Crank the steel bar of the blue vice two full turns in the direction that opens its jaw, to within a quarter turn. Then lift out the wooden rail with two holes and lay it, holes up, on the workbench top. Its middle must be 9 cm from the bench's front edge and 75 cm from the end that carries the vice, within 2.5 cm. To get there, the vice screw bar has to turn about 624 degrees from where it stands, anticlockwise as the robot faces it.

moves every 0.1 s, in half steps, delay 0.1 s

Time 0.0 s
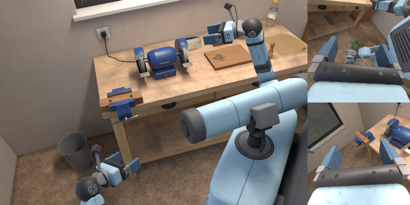C544 R540651501407526527531511594094e621731502 L456703386563526573576464446094e450754277

hold
R500504500 L500506500
R500518500e500518500 L500518500e500518500
R500534500e500534502 L500534500e498534502
R500546502e500546500 L500546500e500544500
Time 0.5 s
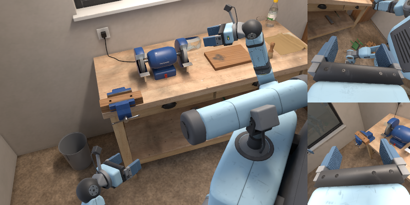C544 R540656501407526527531511594094e621735502 L456708386563526573577464447094e450758277

R500552502e499552494 L500552500e505546497
R500550498e499552494 L500550500e505544497
R500542498e500542500 L500540500e500540500
R500540500e500538502 L500538500e500540502
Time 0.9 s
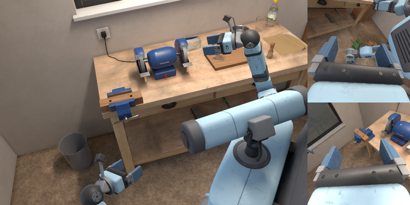C544 R540668501407526527531511594094e621746501 L456719386563526573577464447094e451768277

R500534502e501534504 L500536500e498538502
R500522500e502518511 L500522500e493530505
hold
R500500500
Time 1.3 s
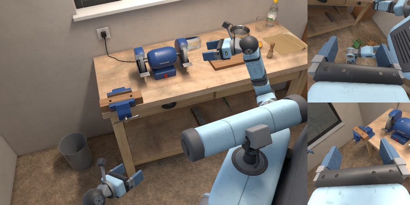C544 R540672501407526527531511594094e621751503 L456723386563526573576464447094e450774277

hold
hold
hold
R474518507501496494488 L494512527502496502460
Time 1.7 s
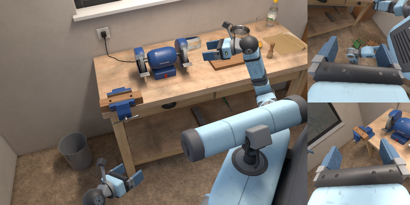C544 R540672501407526527531511594094e621751502 L456723386563526573577464447094e450774277

R446538515501492486500 L489522555505490505460
R428554522502488482500 L482528578507486506460
R420562522502486480500 L480534590507482507460
R417568518500486478500 L481534594507480507460
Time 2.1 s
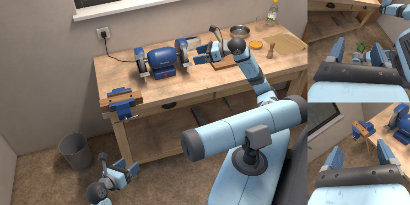C544 R525682505409537520524506597082e623747504 L453729402555525580583470453046e451777287

R418570514500486478500 L479534594509480508460
R418572512503484476500 L476534595509480508475e518514563
R420574512503484476500e475470523 L474534595509480508500e519512565
R421574515503484476500e455484521 L475534593508480510500e520510563
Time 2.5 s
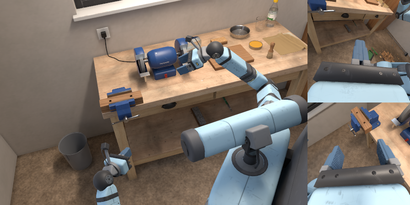C544 R506698508416553510513502599082e620739509 L448737423541523588590478464000e454779301

R421572518503484476500e437496518 L475534593508480510500
R420572522501484476500e424504513 L474534595509480508500
R420572522501484474500e416510509 L474532595509480508500
R422570523503484474500e413510507 L475532593508480510500
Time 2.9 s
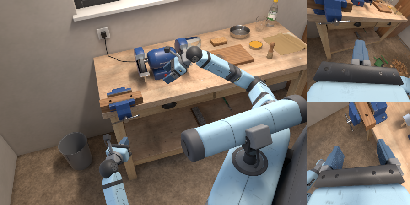C544 R489714512427568501501499600082e605740512 L443744444527519594596486476000e459780315

R421570525503482474500e410512502 L473532592508478510500
R421570527501482474500 L473532592509478508500
R423570527501484474500 L473532592509478508500
R423568529503484474500 L471532592508478510500
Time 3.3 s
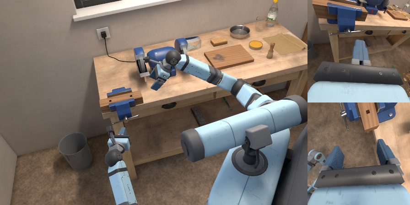C544 R469732519445583493486499599082e585742512 L436752467509514599600495492000e464779330

R427564530503482474500 L472530586508480510500
R439554526502486478500 L478524569507482507500
R455538519503490484500 L484518550505486505500
R478518508502494492500 L493508525504492503500
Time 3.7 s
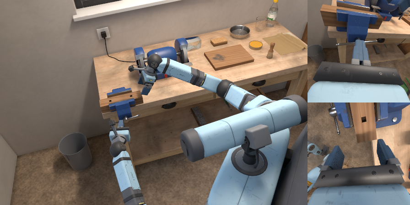C544 R458742524458590490476500597082e568739510 L432757480498509600600500502000e467775343

hold
R500500500 L500500500
hold
hold
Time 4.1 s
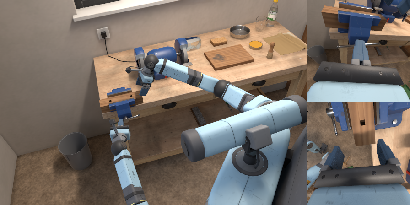C544 R457742524459590489475500597082e567739510 L431757481496509600600500504000e468775343

R500500500
L497500514
L490504537
L486506556
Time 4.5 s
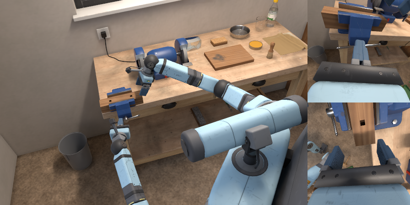C544 R457742524459590489475500597082e567739510 L431757485496509600600500504000e467772347

L483508562
L474520548
L461542519
L463564501
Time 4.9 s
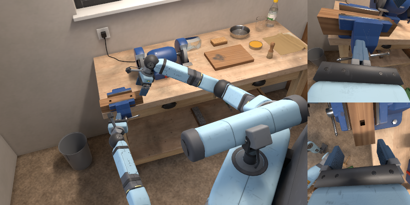C544 R457742524459590489475500597082e567739510 L425762494497509600600500503000e466763357

L480576498
L504586501
L525594505
L547580510
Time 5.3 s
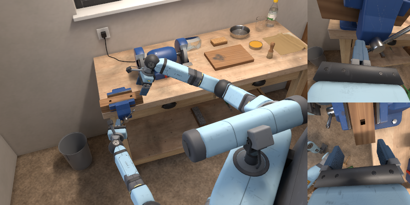C544 R457742524459590489475500597082e567739510 L425777495497508600600500503000e473765360

L570540516e520518494
L578504518e501514484
L580482518
L576458518
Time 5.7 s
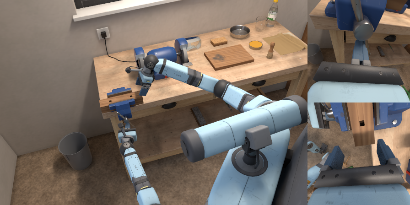C544 R457742524459591489475500597082e567739510 L439781498495508600600499505000e475768358

L564432515e464490485
L529414506e465484491
L504408499e476486497
L477412493e474482497
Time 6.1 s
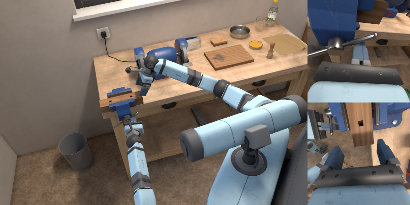C544 R457743524459590489475500597082e567739510 L445767499496510599600499504000e469767355

L450428486e460474494
L429462479e450472486
L419492477e454474486
L421520478e477488491
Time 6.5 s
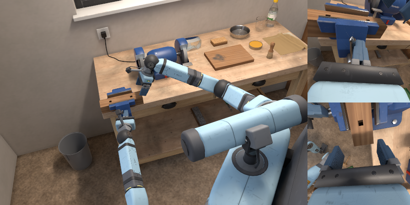C544 R458742524458590489475500597082e567739510 L433758496498509600600499502000e460761353

L419544477
L435570480
R496502501500500498500 L469590490
R500502502 L500592498
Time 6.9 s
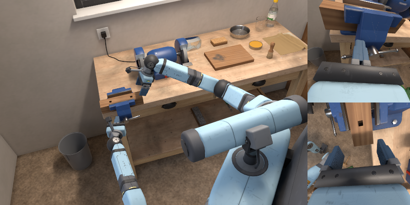C544 R457742524459591490475500597082e567739510 L424768493498507600600499502000e465763356

L528592504
L553572511
L572542515
L580506518
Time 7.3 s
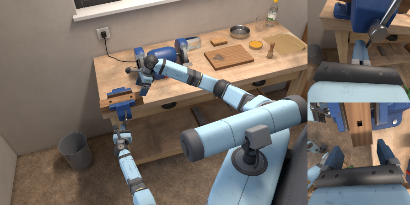C544 R457743524459591490475500597082e567739510 L433782495496508600600499504000e474768357

L582482519
L576460518e477498485
L564432515e470490488
L528418504e477488493
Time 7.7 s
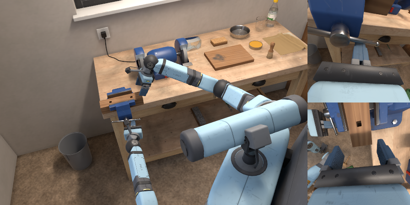C544 R457743524459591489475500597082e567739510 L446774498495509599600499505000e470769354

L500412498e488490500
R498510500 L475414493e478484500
R492530500 L446432485e458476494
R484544499 L428464481e448472485
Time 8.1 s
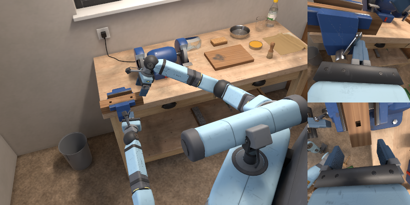C544 R456746524459591490475500597082e566740509 L441759496496509600600500504000e465766353

R482546498 L422492480e452474484
R484540497 L430508482e470482488
R484534497 L440514484
R484530497 L463518480
